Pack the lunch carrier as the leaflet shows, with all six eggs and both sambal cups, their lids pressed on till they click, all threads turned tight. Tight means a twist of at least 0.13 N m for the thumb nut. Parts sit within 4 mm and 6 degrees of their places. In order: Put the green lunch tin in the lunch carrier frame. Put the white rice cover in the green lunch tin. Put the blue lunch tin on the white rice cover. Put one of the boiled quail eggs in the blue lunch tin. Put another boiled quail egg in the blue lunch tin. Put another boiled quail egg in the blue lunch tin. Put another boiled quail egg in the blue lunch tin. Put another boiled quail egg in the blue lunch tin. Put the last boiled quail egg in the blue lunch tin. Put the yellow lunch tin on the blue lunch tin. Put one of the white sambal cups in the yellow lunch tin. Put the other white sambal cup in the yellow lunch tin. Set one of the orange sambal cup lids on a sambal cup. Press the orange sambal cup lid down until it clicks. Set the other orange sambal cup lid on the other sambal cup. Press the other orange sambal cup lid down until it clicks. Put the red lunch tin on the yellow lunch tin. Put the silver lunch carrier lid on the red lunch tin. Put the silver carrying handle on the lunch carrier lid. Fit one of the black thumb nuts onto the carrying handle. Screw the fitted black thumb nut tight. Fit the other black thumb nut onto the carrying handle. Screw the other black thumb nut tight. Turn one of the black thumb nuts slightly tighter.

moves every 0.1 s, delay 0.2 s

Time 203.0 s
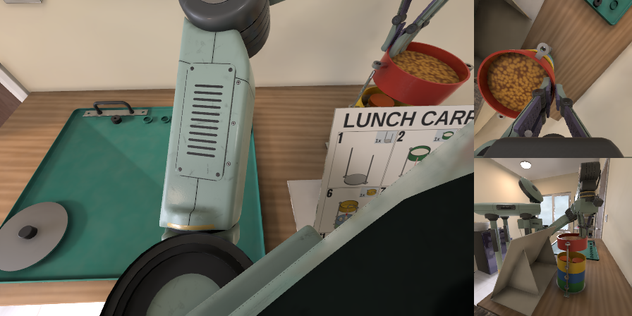C555 R575548351500600500442500581007e498524323 E467555

R500504500
R500504500
R500505500
R500505500
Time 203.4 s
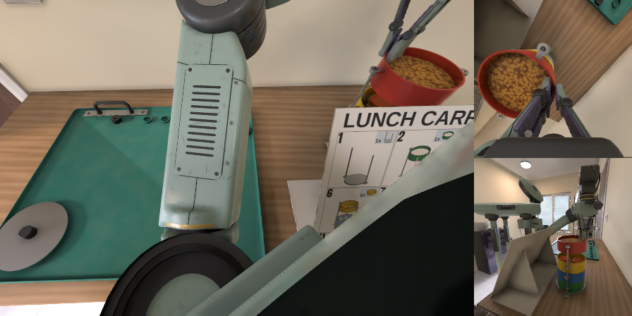C555 R575550351500600500442500581007e497525323 E467555

R500505500
R500504499
R500502499
hold
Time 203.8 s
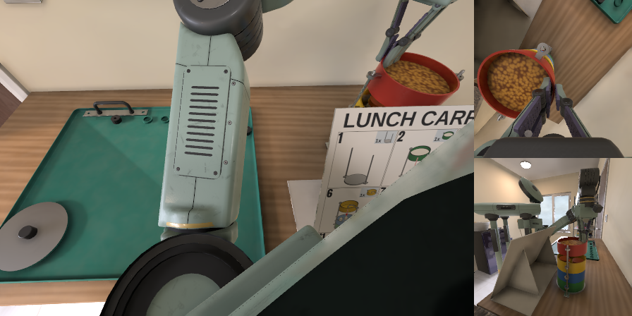C555 R575553351500600500442500581007e497526324 E467555

hold
R499505500498500498500
R499512501496500497500
R499514501
R500512500
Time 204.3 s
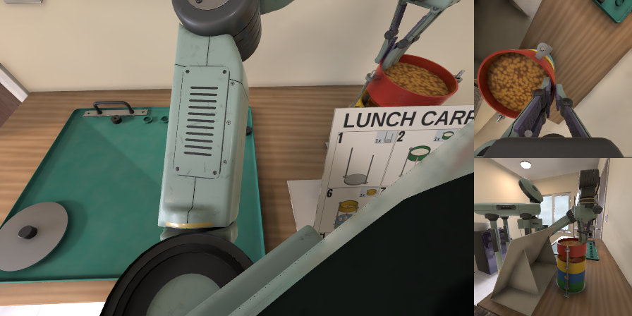C555 R575555351500600500442501581007e495527325 E467555

R500509500
R500507500
R500504500
hold
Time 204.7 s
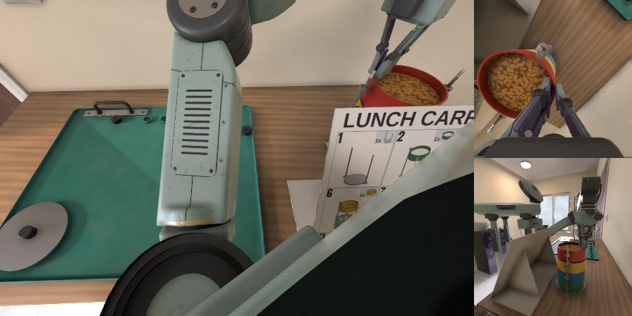C555 R575560351502600497442503581007e493530327 E467555

hold
R500501500500500500513
hold
hold
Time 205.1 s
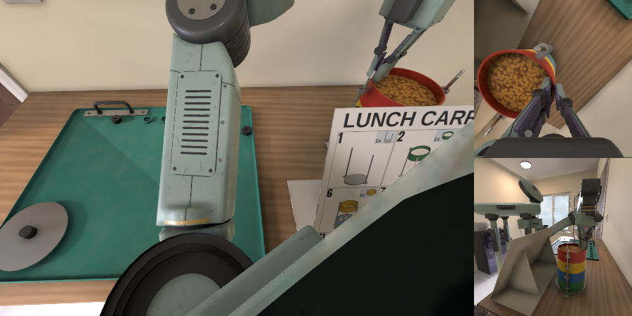C555 R575561351502600497442503581007e493530327 E467555

hold
hold
hold
R500494500
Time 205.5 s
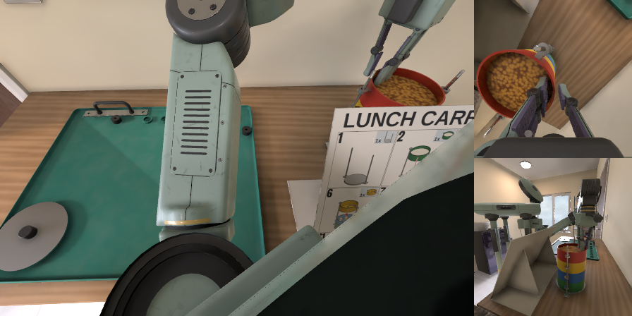C555 R575562351502600497442503581020e493530327 E467555

R500485500
R494474497
R484467493501500499500
R473468490502500499500
R466474486502500499500
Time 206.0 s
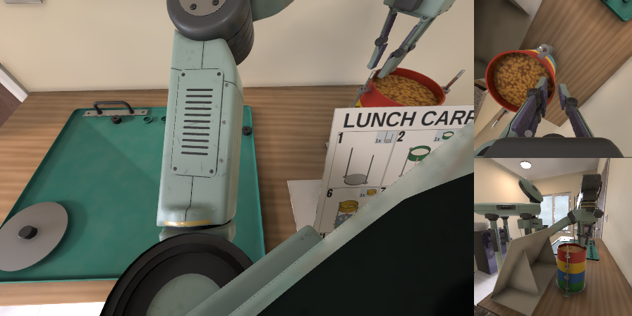C555 R574556351502600497442503581020e494528325 E467555

R460486484501500499520
R453496481501500500500
R448504479e446506491
R448508479
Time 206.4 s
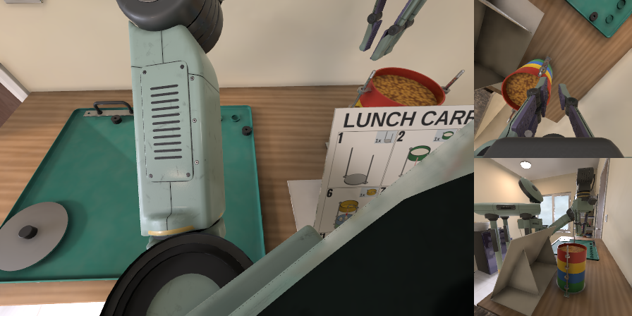C555 R561545346504600500442502581020e480523321 E467555

R447511479
R447512479
R448513478
R449515479
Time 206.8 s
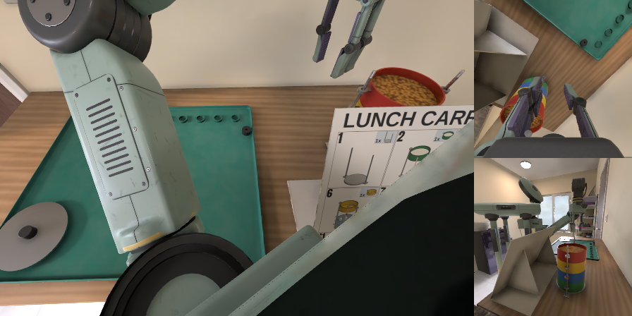C555 R539548337504600501442501581040e457526316 E467555

R448516479e455524480
R448516479499500501500e456519471
R448516479e455511458
R449515479499500501500e457506448
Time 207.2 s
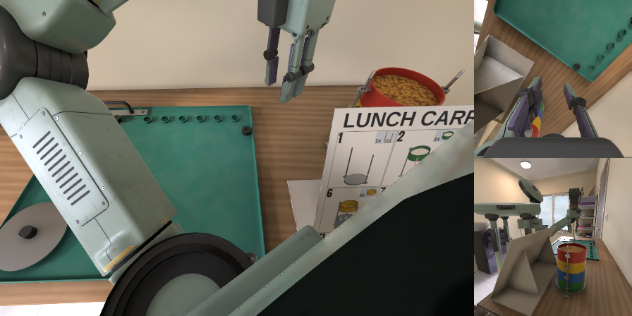C555 R517554328504600501442501581040e437534308 E467555

R448516479e461506442
R448516479499500501500e465504434
R449515479e472506434
R449515479e477508431
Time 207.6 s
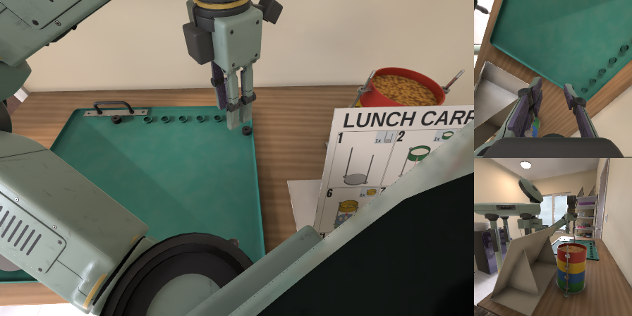C555 R495560319503600501442501581040e418539287 E467555

R448516479499500501500e484506426
R449516479e493503425
R448516479e501501423
R449515479500500501500e507502429
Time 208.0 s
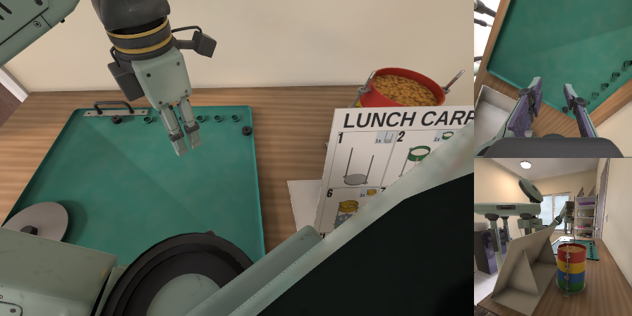C555 R474567310503600501442501581040e408542257 E467555

R450515479e510506437
R449515479500500502500e516503441
R448515479e518503447
R448515479e520501454
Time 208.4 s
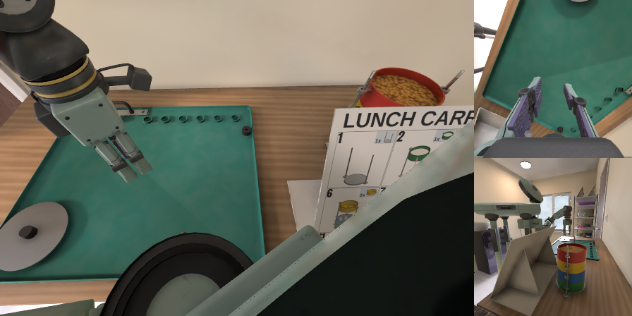C555 R452574301502600501442501581040e409544227 E467555

R448515480e521499460
R448515479e519501467
R450515480e513507475
R449515480500500502500e513502480
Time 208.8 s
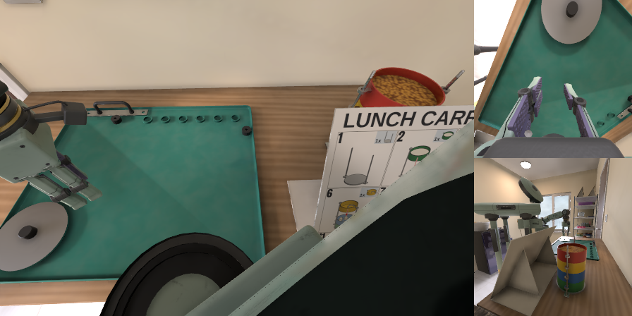C555 R433579293502600501442500581040e418545206 E467555

R450515481e510503485
R453513482e505507490
R462511486e500511495
R474507491
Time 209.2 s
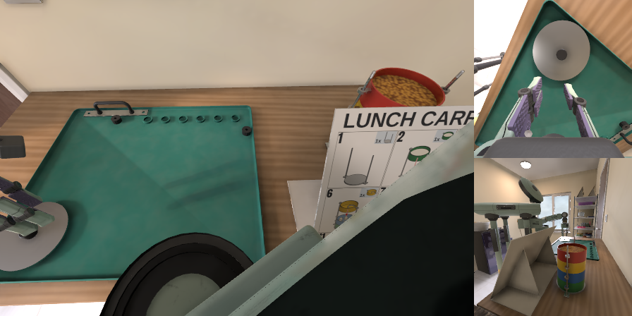C555 R411586284501600500442500582040e423547196 E467555

R486504496
R494501499
hold
hold
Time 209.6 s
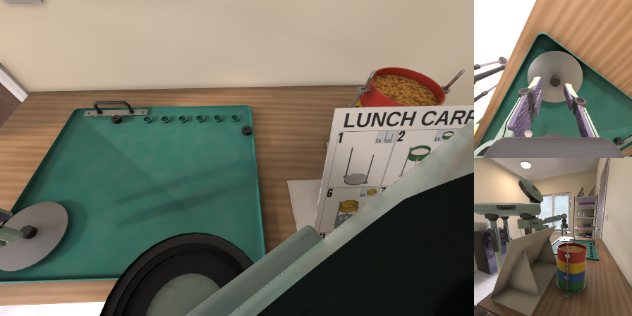C555 R397590279501600501442500582040e423551195 E467555

hold
hold
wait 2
R501508502499499500500
R502515504
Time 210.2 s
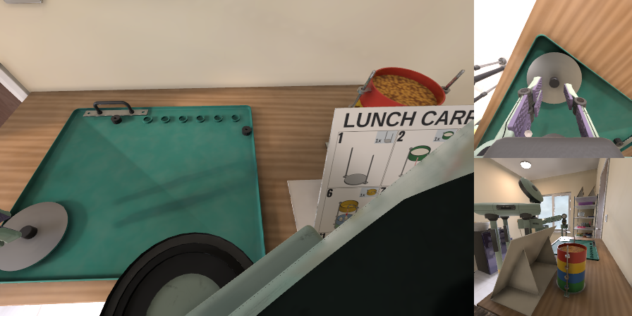C555 R397590279500600501442500582040e423551195 E467555

R502522505
R501523504
R500519502
R500512501
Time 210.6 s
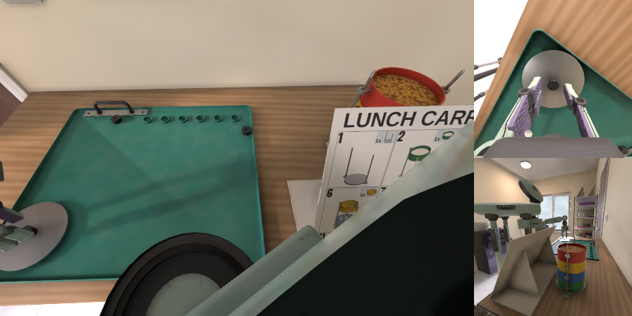C555 R397597280500600499441500581040e422552195 E467555

R500506500
hold
hold
R500500500500500500476
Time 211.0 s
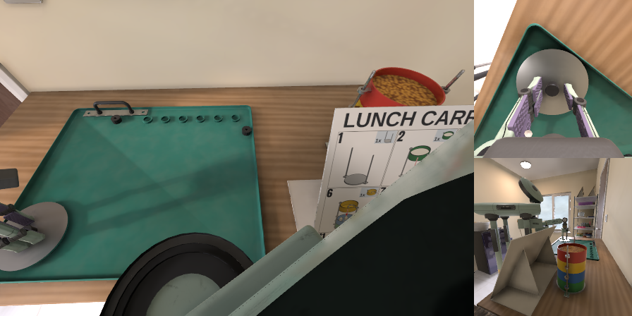C555 R397601281500600500441500581040e421555195 E467555

hold
hold
hold
hold
hold
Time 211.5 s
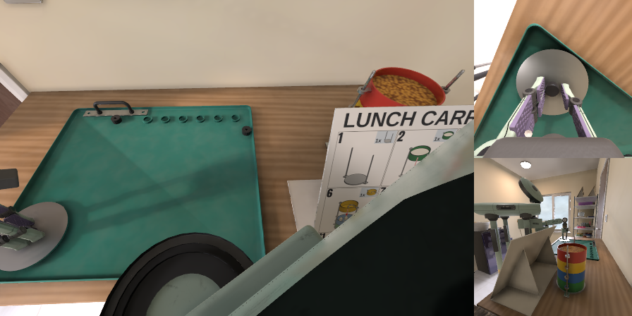C555 R397601281500600500441500581030e421555195 E467555

hold
hold
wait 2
R500490500
R502480500
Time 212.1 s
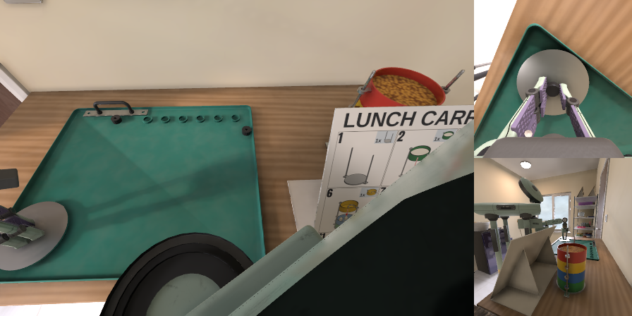C555 R397601281500600500441500581022e421555195 E467555

R509473503500499500500
R519470508500498500500
R532471514500497500500
R542474518500496500500
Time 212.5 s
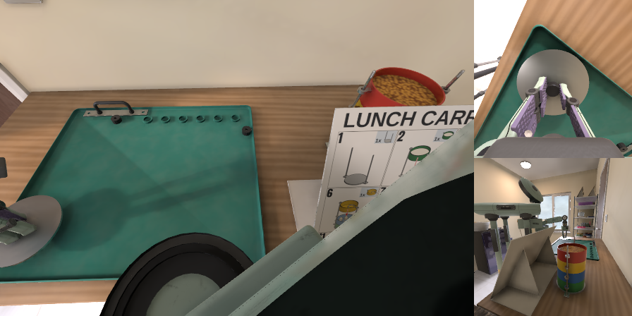C555 R400593281500600500440500580022e422552196 E467555

R547475520500496500500
R549476521500495499500
R549478521500495499500e493485522
R548478520500495499500e486494528
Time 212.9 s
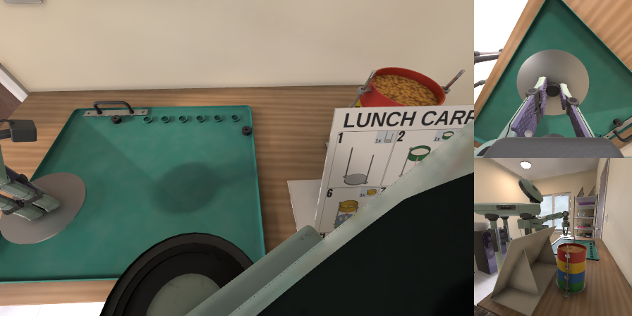C555 R417581289499600500436500577022e422542200 E467555

R548477520500496499500e481499536
R548477521500496499500e482496540
R549478521500495499500e487490543
R549477521500495499500e493484545
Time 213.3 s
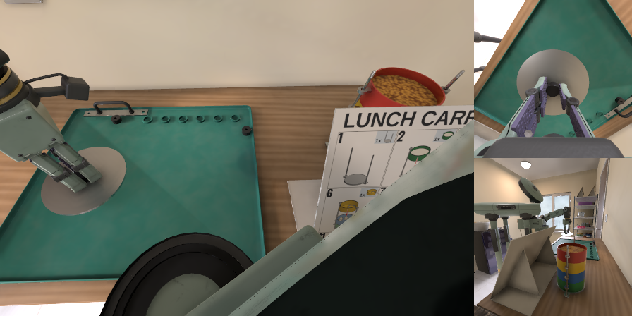C555 R438572297499600500431500573022e418537212 E467555

R548477521500495499500e495484547
R548477521500495499500e503478545
R548477521501496500500e508476544
R549477521501496500500e507482553
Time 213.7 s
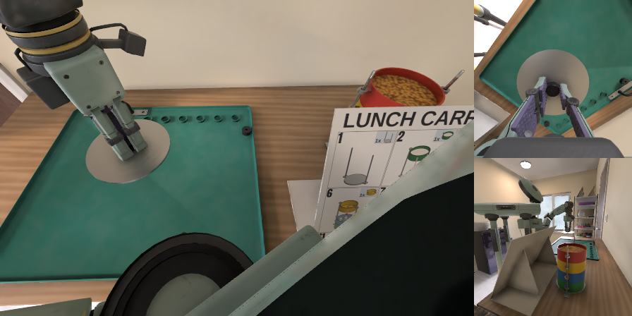C555 R456563305499600499427500568022e414531231 E467555

R549478520501495499500e505491560
R549481519500495499500e509495563
R551483516500495499500e514496563
R554486513501495499500e520494559
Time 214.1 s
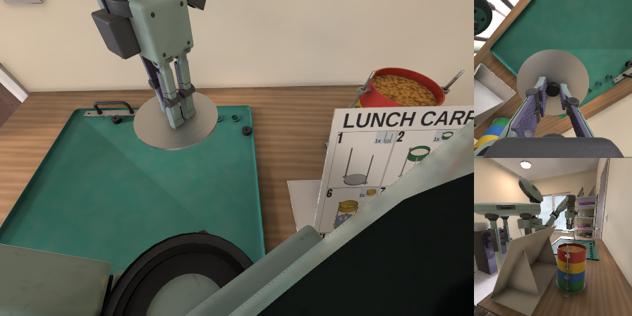C555 R479553315499600500422500562022e418523253 E467555

R555490510501495499500e524495555
R557493508501495499500e528498556
R556495506501495498500e532501556
R556495505501495498500e536503553
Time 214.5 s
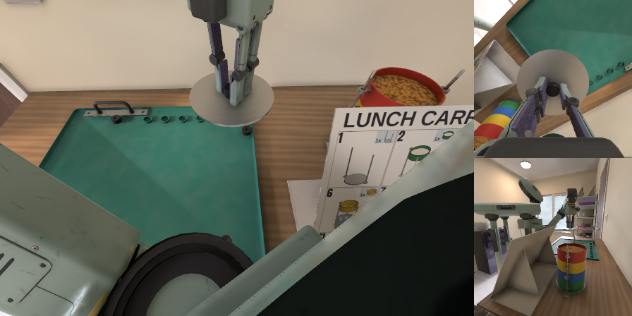C555 R502547320500600500417500556022e426520278 E467555

R557495506501495498500e542503550
R557496506501495499500e547502545
R558496506501495498500e550502540
R557496505501495498500e552503534
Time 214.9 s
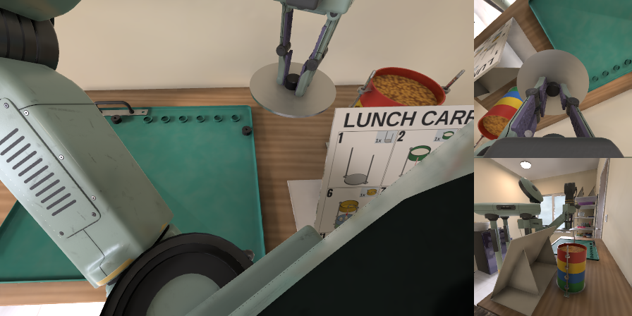C555 R526545322501600501413501550022e442521301 E467555

R556495506501495498500e553503529
R556495506502495498500e554503524
R557496506502495498500e556503519
R557497506501495499500e556503513
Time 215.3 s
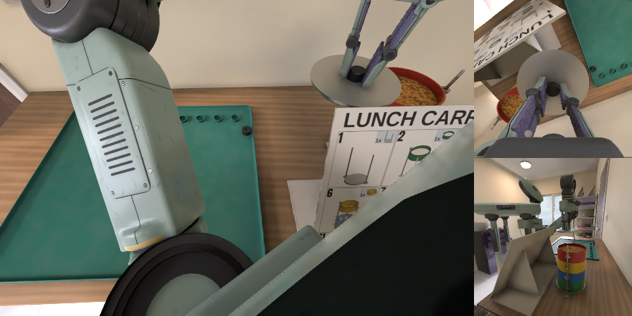C555 R550543324502600502410501543022e464521316 E467555

R555499507500495499500e554503508
R553503506500495499500e551504504
R541514505500496500500e538507503
R528523504499498502500
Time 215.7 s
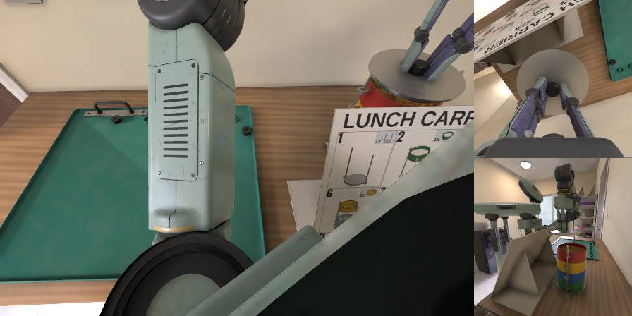C555 R574542326503600502407502537022e489522322 E467555

R514523504498499502500
R505518502498500501500
R500510501499500501500
hold
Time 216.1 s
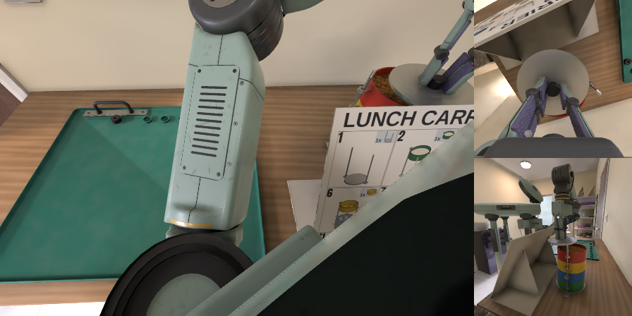C555 R584550327500600500406500534022e502525323 E467555

hold
hold
hold
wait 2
R499500508
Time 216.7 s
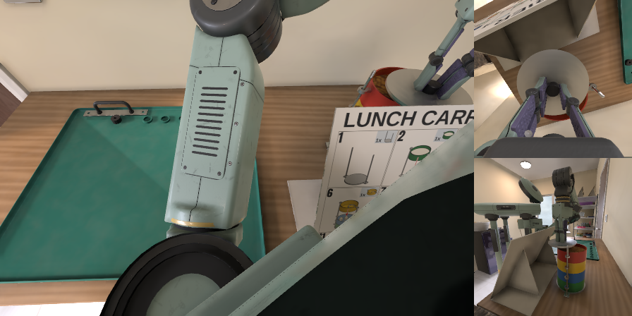C555 R584552327499600500406499534022e502526324 E467555

R499500516500500499500
R500500523
R500501526500499499500
R500504518
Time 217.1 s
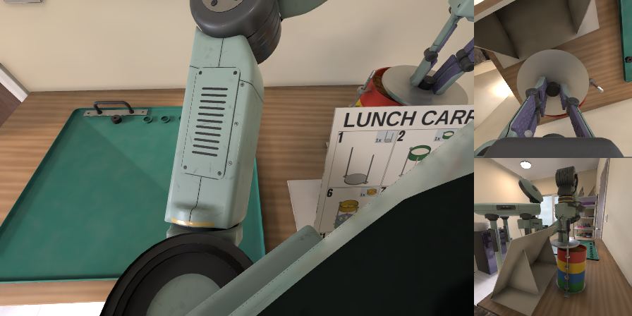C555 R584552332500600500406500534022e502527324 E467555

R500506509
R500504503
R500502501
hold
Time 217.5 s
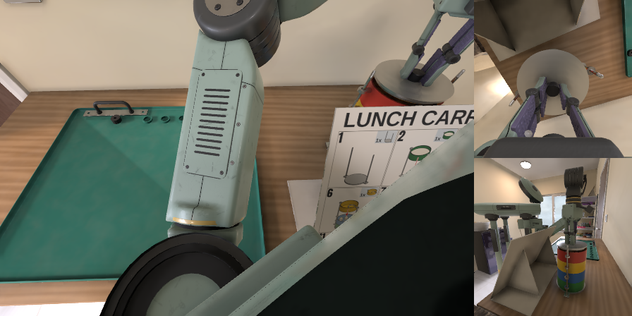C555 R584553338501600499406501533022e502529325 E467555

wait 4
R500501500
R500503500
R500505500
R500505500
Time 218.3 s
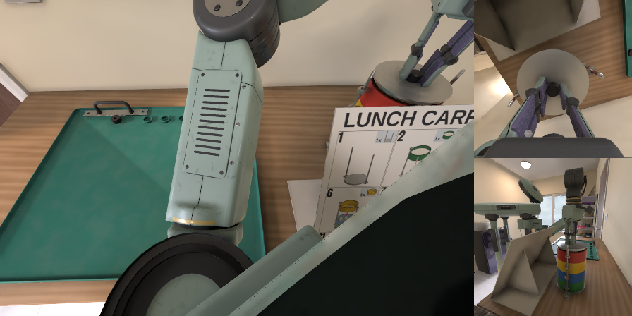C555 R584554339501600500406501533022e502529325 E467555

R500505500500501500500
hold
hold
hold
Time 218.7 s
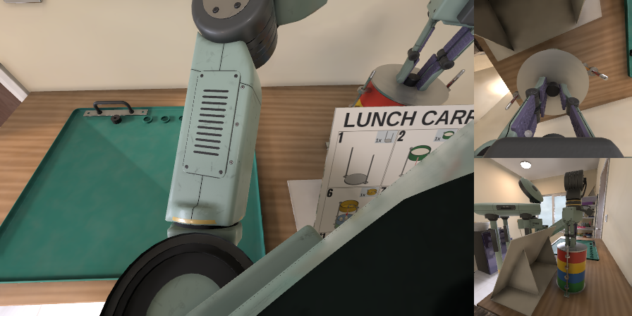C555 R584556339501600500406501533022e501530326 E467555

R500500500500500500513
hold
hold
hold
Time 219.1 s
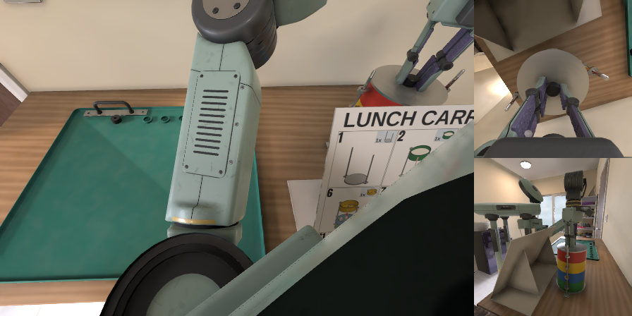C555 R584556339501600500406501534023e501530326 E467555

R500495500
R500486500
R494477501500501500500
R482472503501503499500
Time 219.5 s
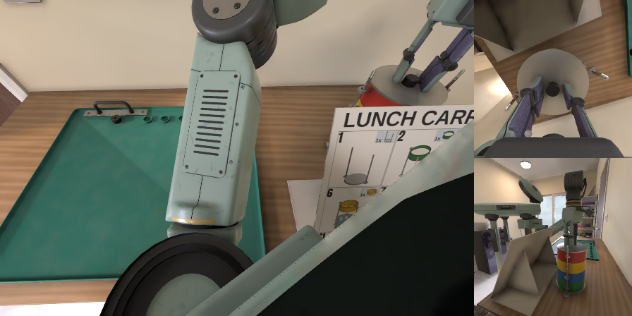C555 R584556339501600500406501534035e501530326 E467555

R470475505502506498500
R461483507502508498500
R455494508501509498495
R449503510501510499500e452512505
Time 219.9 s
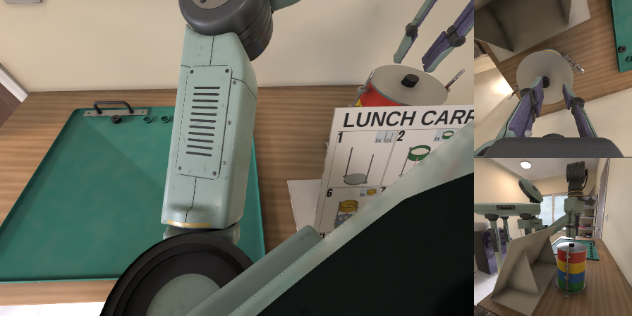C555 R577545340502600501408502538035e497525324 E467555

R447508510501510499500e452517505
R446511510500510500500
R446513509500511500500
R447515509500511500500e452518494
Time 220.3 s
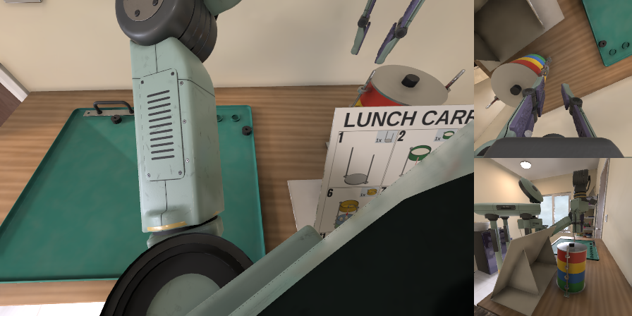C555 R557545344505600503414503551030e477529325 E467555

R446516510500511500500e449511485
R446516510500510500500e452505479
R446516509500510500500e452503473
R448516509500510500500e457502471
